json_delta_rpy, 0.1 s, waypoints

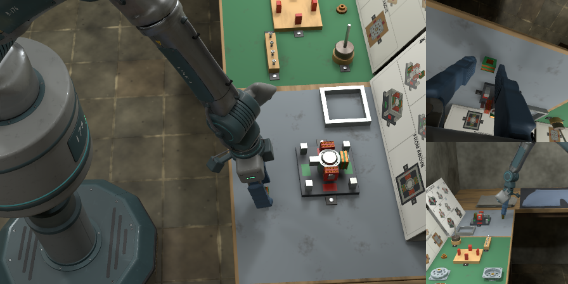R 581 -173 47, 23 1 -97, -4 100 0, 41. Base. Camera 520 -824 1184, -3 55 -83, 100 0 -4

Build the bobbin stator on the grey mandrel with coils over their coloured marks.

{"arm": {"position": {"x": 0.0, "y": -2.7, "z": -23.4}, "rotation": {"roll": 0.2, "pitch": -0.3, "yaw": -0.1}}, "base": {"forward": 0.2, "left": 0.0, "turn_left": 0.0}}
